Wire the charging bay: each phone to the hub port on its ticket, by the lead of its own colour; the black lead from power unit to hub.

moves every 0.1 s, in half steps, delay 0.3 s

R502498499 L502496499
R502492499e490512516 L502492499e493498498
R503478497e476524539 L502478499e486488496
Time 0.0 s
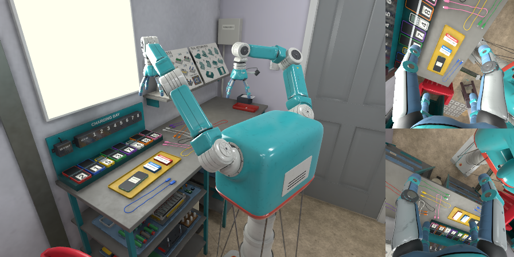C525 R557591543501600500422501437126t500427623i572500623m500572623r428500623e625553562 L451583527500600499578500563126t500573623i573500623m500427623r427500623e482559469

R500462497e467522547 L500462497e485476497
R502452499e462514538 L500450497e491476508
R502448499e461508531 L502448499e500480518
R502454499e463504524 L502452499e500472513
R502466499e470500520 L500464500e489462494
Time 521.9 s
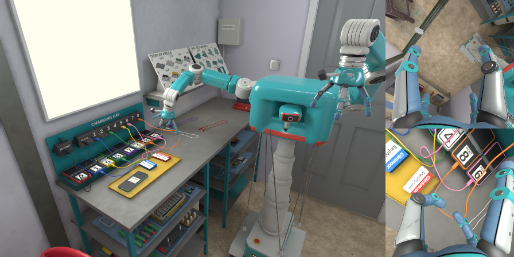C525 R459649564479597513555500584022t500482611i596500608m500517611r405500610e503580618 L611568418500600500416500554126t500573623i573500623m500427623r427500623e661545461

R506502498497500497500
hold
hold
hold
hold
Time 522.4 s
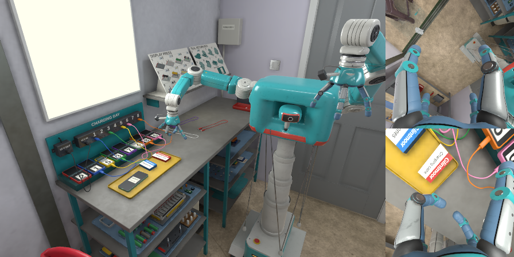C525 R467656556492600505554500584022t500482611i596500608m500517611r405500610e501582616 L611567418500600500416500554126t500573623i573500623m500427623r427500623e661545461

R513500512500488500500t500492500m500509500
R529502525499474498500t500485502m500517504
R551504541500456497500t500482508m500524512
R566506552499442496500t500481511m500521511
R575508560499434496500t500487509m500513507
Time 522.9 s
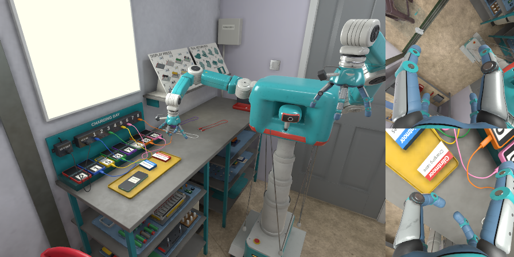C525 R469656557493600504549500587030t500478611i596500608m500521611r405500610e502582617 L611568418500600500416500554126t500573623i573500623m500427623r427500623e661545461

R579506564499430496500
R580506566500428494500
R581508567502426493500
R576510561502432493500t500499500
R568512555502438496500t500499500
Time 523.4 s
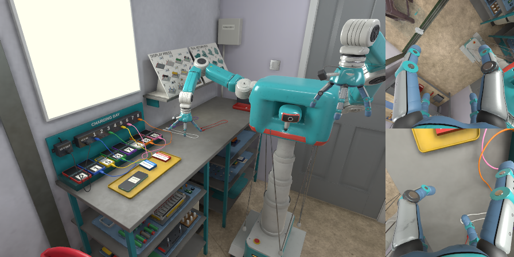C525 R488658573495600500492500600074t500457624i596500608m500544623r405500610e512573631 L611568418500600500416500554126t500573623i573500623m500427623r427500623e661545461

R553514544502452496500
R536512530502468496500e516494513
R519506516502482499500
hold
hold
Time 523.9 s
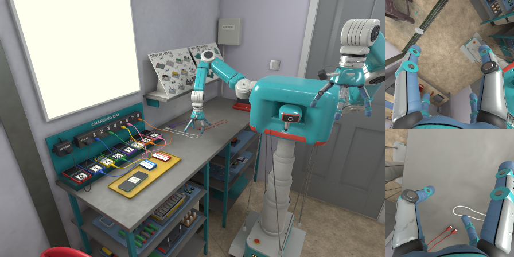C525 R506662587500600500441500581076t500455623i596500608m500545623r405500610e524563640 L611567419500600500416500554126t500573623i573500623m500427623r427500623e661545461

R500498500
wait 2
B497500500
B486500500
B472500500
B460500499
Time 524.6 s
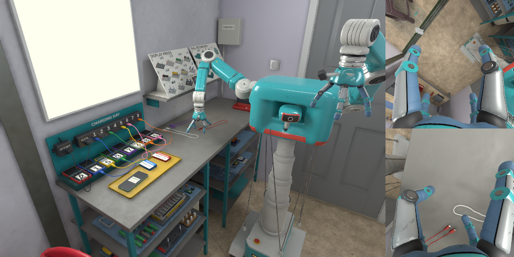C525 R508663588500600501437499577076t500455623i596500608m500545623r405500610e525563641 L611567418500600500416500554126t500573623i573500623m500427623r427500623e661545461

B451500499
B445500498
B442500498
B444500498
B451500498
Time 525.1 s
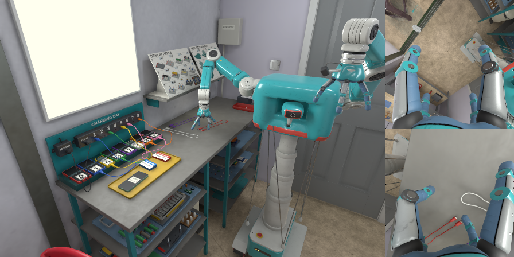C525 R517663603500600501437499577076t500455623i596500608m500545623r405500610e534563655 L621567433500600500416500554126t500573623i573500623m500427623r427500623e670545476

B462500497
B476500497
hold
hold
hold
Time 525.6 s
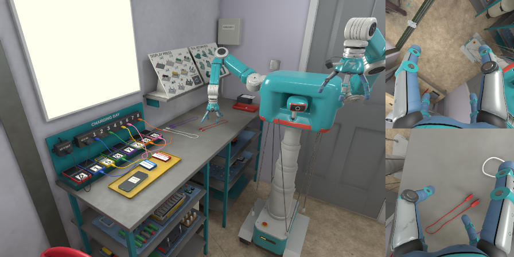C525 R532663627499600500437500578076t500455623i596500608m500545623r405500610e549563678 L636567457500600500416500554126t500573623i573500623m500427623r427500623e684545498

hold
hold
hold
hold
R482510510
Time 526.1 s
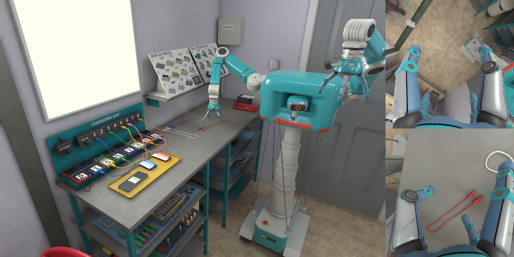C525 R533663628500600501437499578076t500455623i596500608m500545623r405500610e551563681 L636568458500600500416500555126t500573623i573500623m500427623r427500623e685545500

R464524523
R446538533
R435544538500498500500
R439540534
R456528525
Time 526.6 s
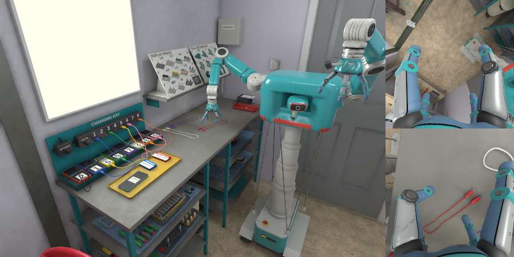C525 R529666630500600501437499578076t500455623i596500608m500545623r405500610e549564680 L636567458500600500416500555126t500573623i573500623m500427623r427500623e685545500

R478514514
R494502505
hold
hold
hold
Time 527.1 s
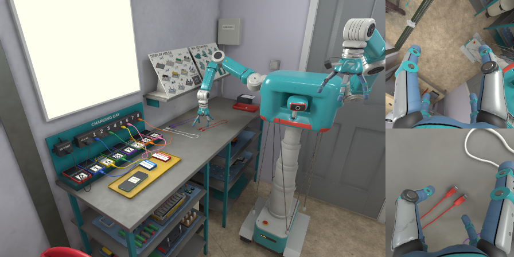C525 R516675638500600501437499577076t500455623i596500608m500545623r405500610e544568677 L636567458500600500416500555126t500573623i573500623m500427623r427500623e685545500

R505510488495508497500
R511522472491518492500
R512528468491522492500
R511530472490520495500
R508528485493512498500
R503520497
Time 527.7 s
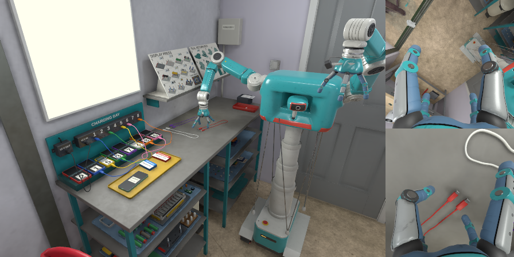C525 R517678635503600497442504581076t500455623i596500608m500545623r405500610e542570676 L636567458500600500416500555126t500573623i573500623m500427623r427500623e685545500

R495512510
R489506518
R487500519
R489500518
Rm500503500
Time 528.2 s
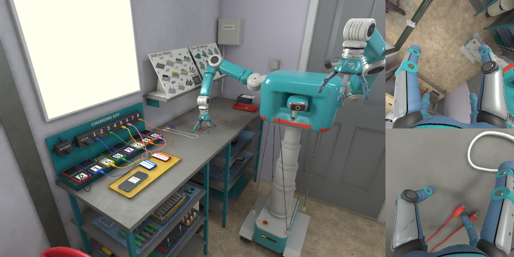C525 R518684631504600492450509586076t500455623i596500608m500545623r405500610e539574674 L636567458500600500416500555126t500573623i573500623m500427623r427500623e685545500

R498500504
Rm500505501
hold
Rt500504498m500497496r498500498
R503500503500500500500t500509493m500489488
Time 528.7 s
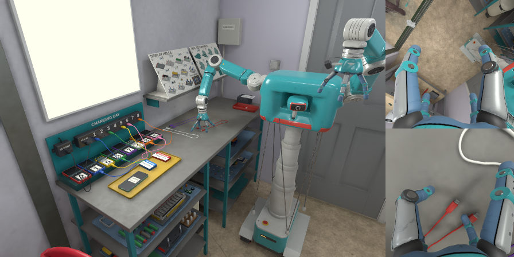C525 R515685634504600492450509586073t500455623i596500608m500542623r405500610e539574674 L636568458500600500416500555126t500573623i573500623m500427623r427500623e685545500

R503502503503500503500t500512490m500488489
R504502505505500506500t500512490m500489492r498500498
R504502505505500506500t500509494m500489497
R502502506505500506500m500489499
R502502506505500506500t500503500m500495500
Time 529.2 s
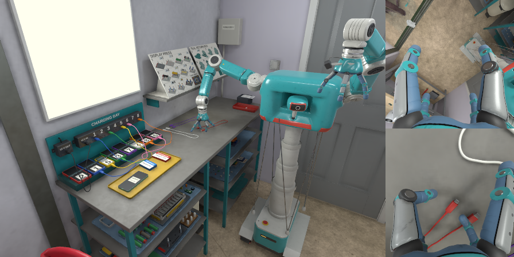C525 R515685635503600493450507586055t500464617i596500608m500533614r406500610e539574674 L636567458500600500416500555126t500573623i573500623m500427623r427500623e685545500

R503502503t500503500m500495500
R501502502501500502500t500506500
R500502503t500503499m500499499
R498502504t500507496i498500502m500492495r499500499
R498502504t500503500i500500501m500499500r498500498
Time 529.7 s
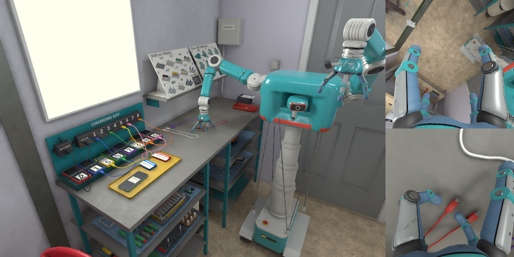C525 R516687636498600498450501586034t500474612i596500608m500522611r406500611e538574674 L636567458500600500416500555126t500573623i573500623m500427623r427500623e685545500

Rt500504498i499500501m500493497r498500499
R501500502t500509495i497500502m500486492r501500500
R501500502t500500501i501500499m500503502r497500497
R500500503i503500497
Ri503500497r497500498
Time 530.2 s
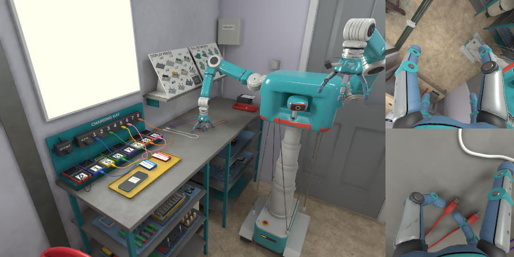C525 R516688636498600498450501586022t500481610i595500609m500516609r406500611e538575673 L636567458500600500416500555126t500573623i573500623m500427623r427500623e685545500

R500500503i503500497
Ri502500498
R500504500i502500498
R500506500
Ri502500498
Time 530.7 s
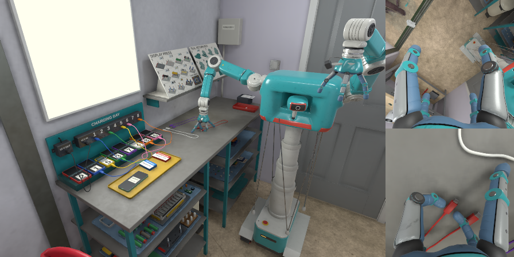C525 R515688637498600498450501586024t500481611i593500611m500518611r403500608e538575673 L636567458500600500416500555126t500573623i573500623m500427623r427500623e685545500

Ri502500498r499500499
Ri502500498
Ri502500498r501500500
Rt500504501i505500495m500497501
Rm500496501
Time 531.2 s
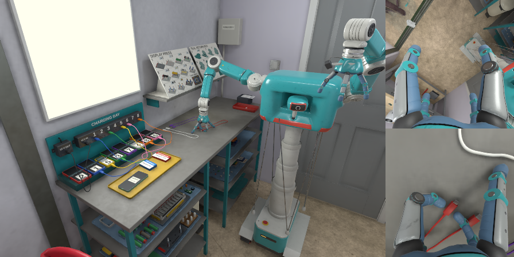C525 R515689637498600498450501586024t500481611i592500613m500519611r403500608e537576673 L636567458500600500416500555126t500573623i573500623m500427623r427500623e685545500

R500498500t500504501m500496501
R500498500500500500500t500504500m500495500
Rt500504500m500495500
Rt500505500m500495500
Rt500505500m500495500
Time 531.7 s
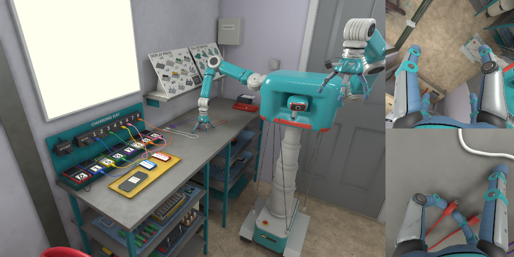C525 R515689637498600498450501586017t500485611i592500612m500516611r405500610e537576673 L636568458500600500416500555126t500573623i573500623m500427623r427500623e685545500

Rt500502498i504500497m500496497
Rt500506494i501500499m500489491r501500500
Rt500510490i498500501m500483485r503500502
Rt500509492i495500504m500485488r505500504
Rt500510493i495500504m500484488r506500505
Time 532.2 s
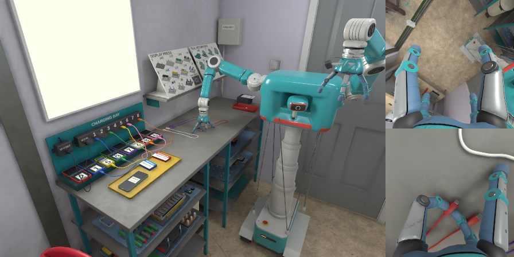C525 R515689637498600498450500586009t500489612i593500612m500512612r406500611e537576673 L636567458500600500416500555126t500573623i573500623m500427623r427500623e685545500

Rt500510492i495500504m500483487r506500505
Ri494500504r507500505
hold
hold
Ri494500504r505500504
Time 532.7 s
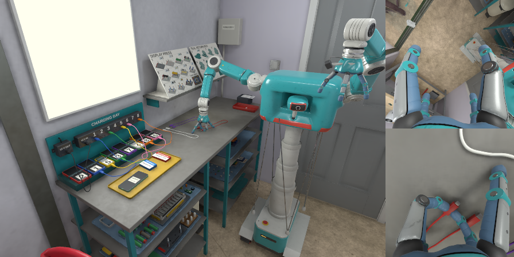C525 R516689637499600499450501586007t500490610i590500614m500511610r408500612e537576673 L636567458500600500416500555126t500573623i573500623m500427623r427500623e685545500

hold
hold
Ri494500504r507500505
hold
hold
